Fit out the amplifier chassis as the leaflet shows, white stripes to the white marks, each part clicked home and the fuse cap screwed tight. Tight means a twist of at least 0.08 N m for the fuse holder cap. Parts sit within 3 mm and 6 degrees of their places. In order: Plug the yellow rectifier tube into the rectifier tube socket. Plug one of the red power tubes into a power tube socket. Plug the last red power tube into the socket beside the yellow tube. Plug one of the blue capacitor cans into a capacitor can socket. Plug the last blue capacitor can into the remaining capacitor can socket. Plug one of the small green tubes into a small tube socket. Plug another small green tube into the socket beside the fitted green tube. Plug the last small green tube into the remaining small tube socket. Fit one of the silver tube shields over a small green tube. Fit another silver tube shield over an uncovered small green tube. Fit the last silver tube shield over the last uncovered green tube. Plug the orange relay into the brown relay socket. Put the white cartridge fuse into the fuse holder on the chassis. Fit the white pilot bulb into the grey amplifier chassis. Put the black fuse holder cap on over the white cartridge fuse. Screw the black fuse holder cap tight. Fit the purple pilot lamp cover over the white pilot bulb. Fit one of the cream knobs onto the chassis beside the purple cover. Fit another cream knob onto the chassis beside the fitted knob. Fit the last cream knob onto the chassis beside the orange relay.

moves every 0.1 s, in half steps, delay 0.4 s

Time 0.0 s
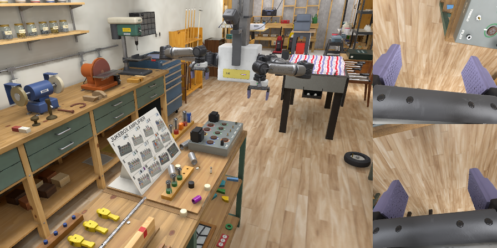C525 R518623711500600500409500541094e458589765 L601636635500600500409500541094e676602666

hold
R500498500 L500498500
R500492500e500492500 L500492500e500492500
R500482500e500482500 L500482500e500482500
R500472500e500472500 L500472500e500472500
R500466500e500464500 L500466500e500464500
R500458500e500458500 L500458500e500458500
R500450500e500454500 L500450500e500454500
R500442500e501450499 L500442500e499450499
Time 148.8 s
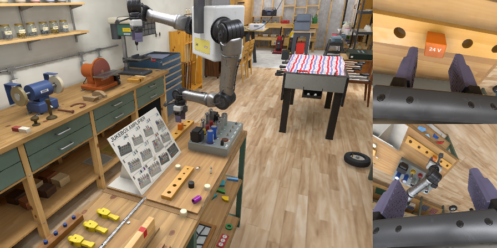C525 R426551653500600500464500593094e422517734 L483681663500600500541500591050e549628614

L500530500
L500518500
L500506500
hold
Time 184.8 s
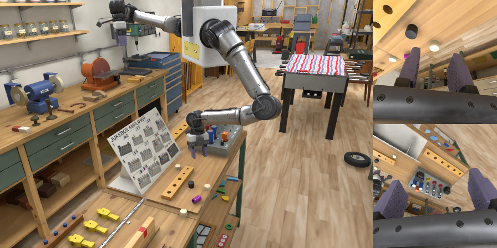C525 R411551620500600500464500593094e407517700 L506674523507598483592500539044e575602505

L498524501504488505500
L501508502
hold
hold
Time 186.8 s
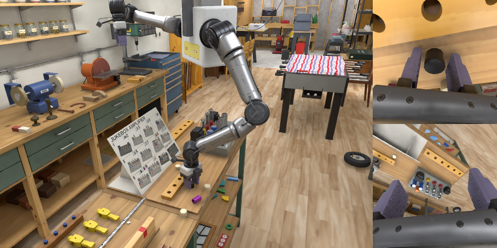C525 R411551620500600500464500593094e407517700 L500700512500600500572500569036e569611513

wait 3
L501486502500498500500
L504470509500494500500
L518456531500482500500
L534450557500470500500
L550450583500460500500e569492556
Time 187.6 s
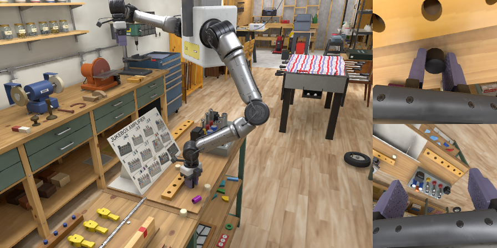C525 R411551620500600500464500593094e407517700 L499700512500600500572500569028e569611513

L560452598499456498500e577494577
L565456609499454498500
L565460609500452500500
L565464609500452500500
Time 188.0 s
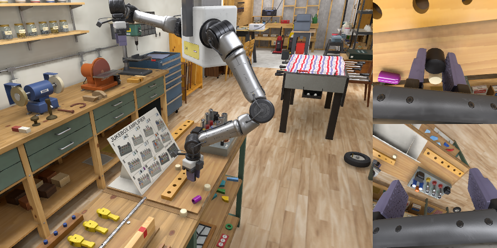C525 R411551619500600500464500593094e407517700 L503692518500600500563500577028e576608515

L567466610500452500500
L565468611500452500500
L565470609500454500500
L565472611500454500500
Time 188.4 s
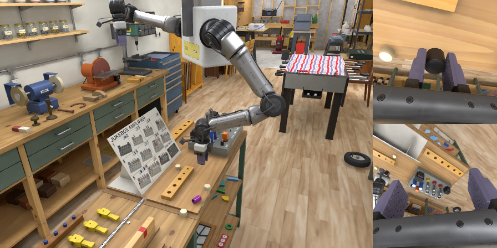C525 R411551620500600500464500593094e407517700 L515682539500600500535500594028e591607532

L565476611500454500500
L561486602500456500500
L554496590500462500500
L537510562500472500500
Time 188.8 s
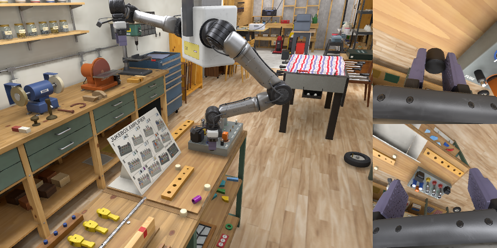C525 R411551620500600500464500593094e407517700 L529675561500600500502500600028e605599556

L522518534500482500500
L508514512
hold
hold
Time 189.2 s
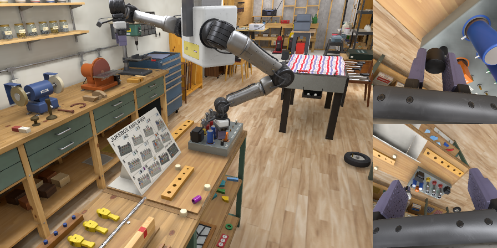C525 R411551620500600500464500593094e407517700 L541672583500600500471500596028e612585581

hold
hold
L500502500
L498508501
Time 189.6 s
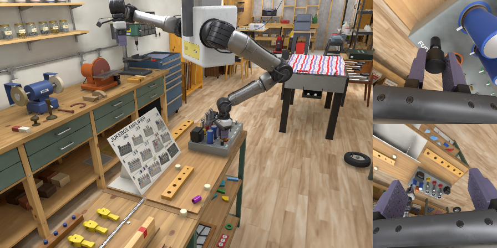C525 R411551620500600500464500593094e407517700 L544674587500600500464500593028e612583586

L498516501
L499524498
L502520499
L502512499
L500508500
L498512501
